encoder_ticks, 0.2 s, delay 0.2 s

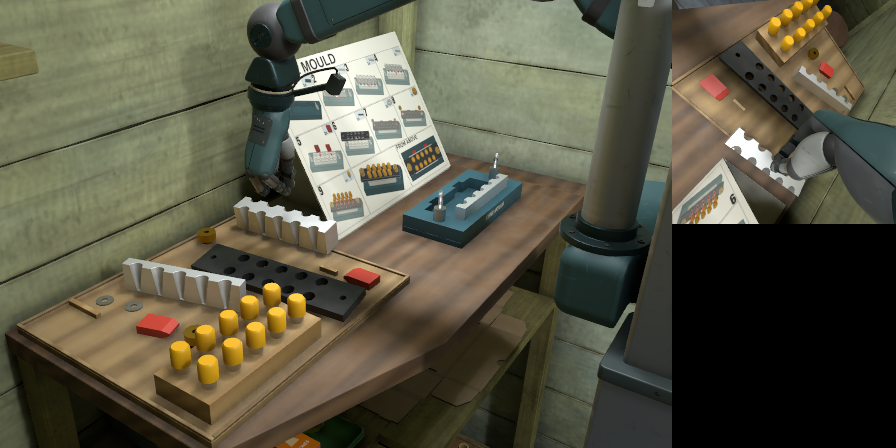R joints -98 56 58 59 -83, 0 649 117, 59 11 -80, -81 6 -59, 0, tips 15 41 125, 16 53 126, 6 43 75. Torso joints 624. Base. Camera -727 42 515, 73 52 -44, 58 -81 1
932,2688,2709,2716,1103,0,15,41,125,16,53,126,6,43,75,624,0,0,2048

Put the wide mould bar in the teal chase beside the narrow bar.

933,2707,2687,2724,1089,19,15,21,125,15,73,126,7,44,74,624,0,0,2048
